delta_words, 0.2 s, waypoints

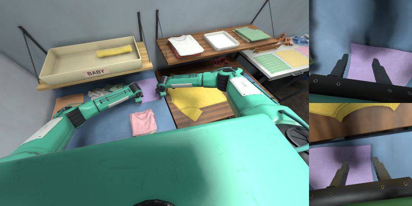R 44 757 518, -10 98 18, 26 20 -94, 56. L -133 756 468, -1 98 22, -28 -21 94, 56. Base. Camera 806, 0 87 50, 100 0 0

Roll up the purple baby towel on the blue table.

R left 2 down 1 away 2 L left 2 down 1 away 2 B500500500
